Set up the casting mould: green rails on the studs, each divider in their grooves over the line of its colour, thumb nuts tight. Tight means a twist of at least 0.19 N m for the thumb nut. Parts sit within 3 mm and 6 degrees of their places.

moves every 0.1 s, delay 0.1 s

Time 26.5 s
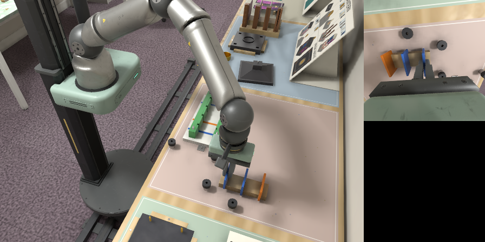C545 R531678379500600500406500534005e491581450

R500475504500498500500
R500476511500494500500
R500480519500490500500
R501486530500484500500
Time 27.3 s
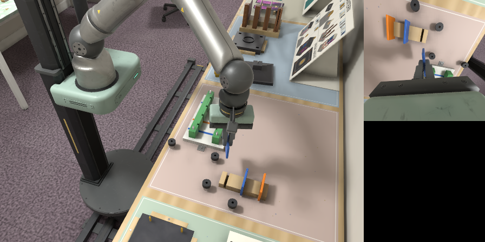C545 R531663401500600500400500493005e481563467

R500500554501469500500e483480523
R500500555501470500500
R500500555500470501500
R501500555500469501500
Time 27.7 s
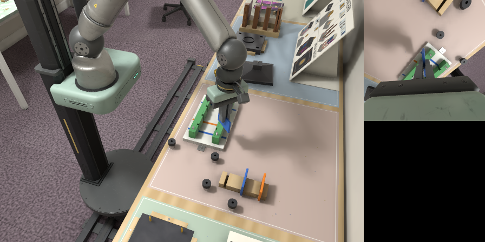C545 R531663422501600500412500453005e475556474

R501500554500470500500
R500501551501472500500
R500502546501474500500
R501505537500479500500
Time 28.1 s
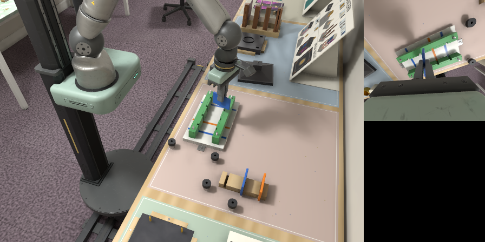C545 R531663446500600500442500419005e468550482

R500507528500484500500
R500509517500490500500
R500508509500495500500
R500507504
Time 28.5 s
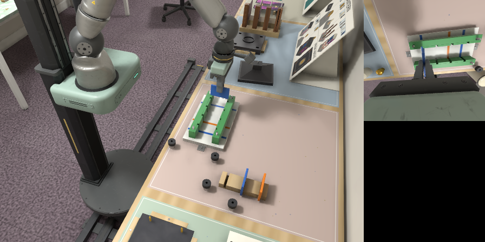C545 R531667459500600500465500406005e467550485

R500505501
R500503499
R500502499
R500502500
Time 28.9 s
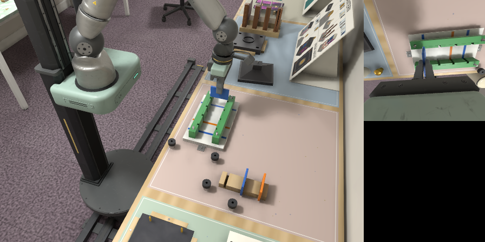C545 R531668459500600500466500406005e468550485

hold
hold
hold
R500501500
R501502500
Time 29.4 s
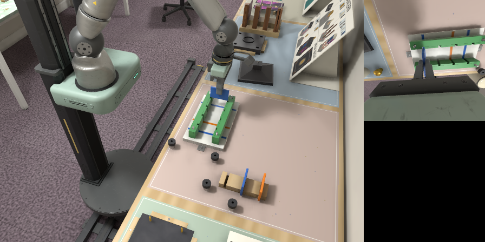C545 R531669459500600500466500406005e468550485

R501504500
R500505500
R500506500
R500505500
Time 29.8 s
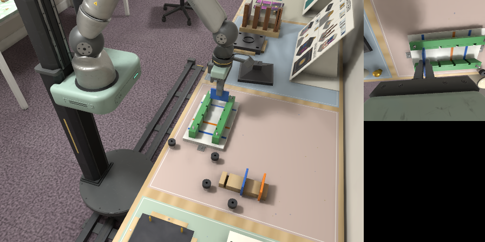C545 R531671459500600500466500406005e469551485

R500505500
R500505500
R500506500
R500506500
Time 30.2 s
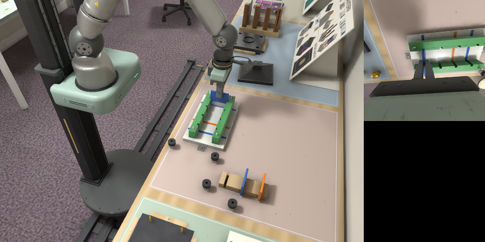C545 R532673459500600500466500406005e471552485

R500505500
R500505500
R500506500
R500506500
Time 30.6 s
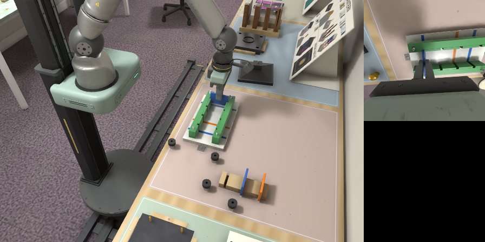C545 R531676459500600500466500406005e473553484

R500505500
R500505500
R500505500
R500505500
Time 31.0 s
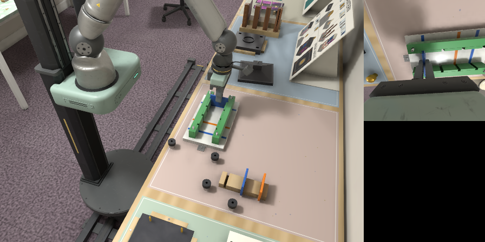C545 R531678459500600500466500406005e474554484

R500505500
R500500500
hold
hold
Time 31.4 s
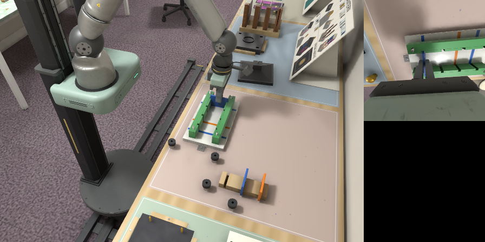C545 R532678459500600500466500406005e474554484

hold
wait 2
R500500500500500500519
hold
hold
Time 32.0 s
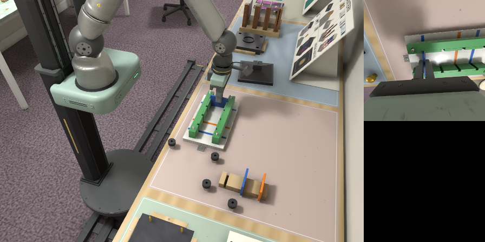C545 R531678459500600500466500406010e474554484

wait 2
R500499500
R500496500
R500492500
R500489499
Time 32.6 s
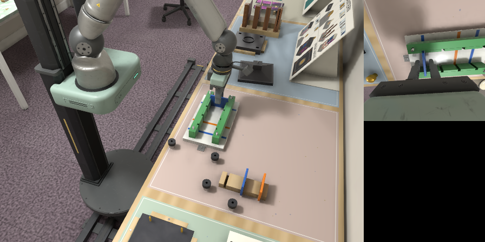C545 R531678459500600500466500406024e473554484

R501486496500501500500
R503485491500504500500
R505487481500510500500
R507490470500515500500
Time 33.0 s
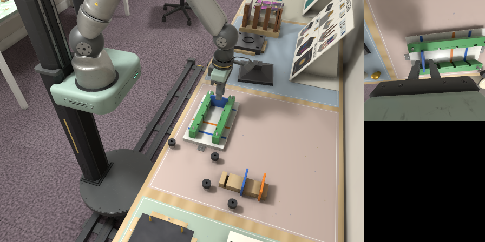C545 R532671456500600500461500408024e471552483

R510493460500520500500
R513497451500525500500
R514499445500528500500
R514500443500529500503
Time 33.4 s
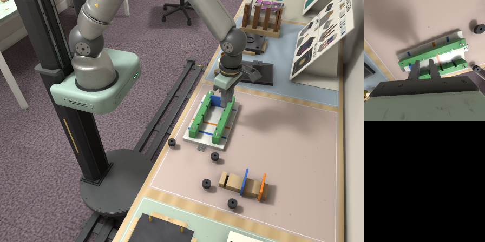C545 R537669437500600500433500426024e478558477

R515499442500529500500
R515500442500529500500
R515500442500529499500
R515500442499529499500
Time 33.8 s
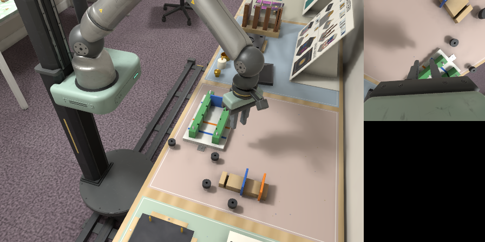C545 R543668415499600500410500457027e485566468

R515500443499529500500
R514500443500529500500
R513501446500527499500
R512503452500523499500
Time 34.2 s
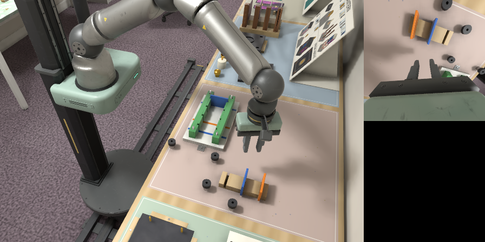C545 R550668386499600500400499506027e494586449

R511503463499519500500
R508503472499514500500
R505503484500508499500
R502504492500504499500
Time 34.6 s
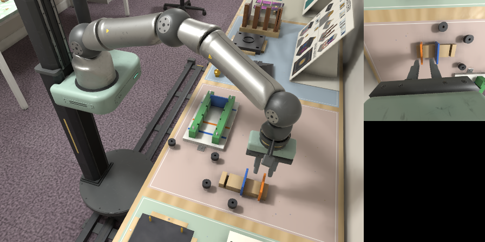C545 R554670372499600500405499532027e494600437

R502502497
R501502499
R500502500
R500501501
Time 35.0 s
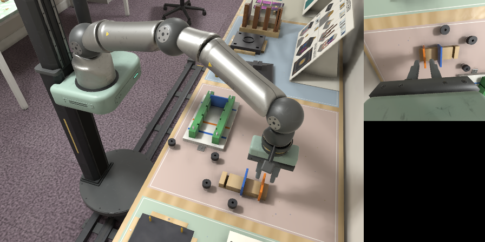C545 R555671370500600500406500534027e494602436

hold
hold
R500503500
R500506500
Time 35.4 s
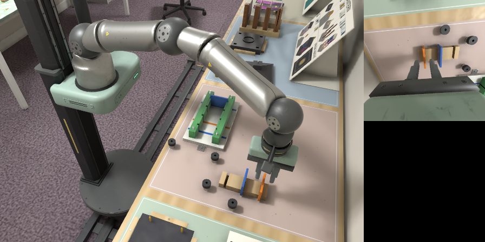C545 R555671370500600500406500534027e494601436

R500511501
R500514501
R500516500
R500515500
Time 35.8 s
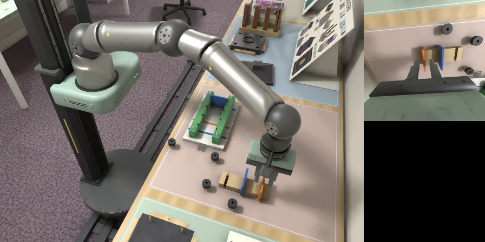C545 R555676371500600500406500534027e495603437

R500511500
R500507500500500500473
R500504499
hold
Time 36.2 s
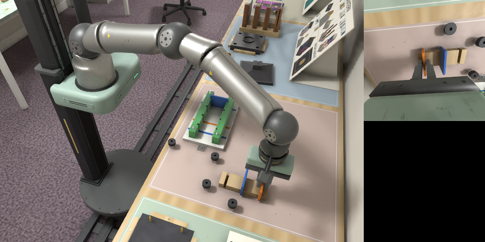C545 R555681371500600500406500534005e495605436

R500501500
hold
R500498500
R500494500
R500488500
R500483500
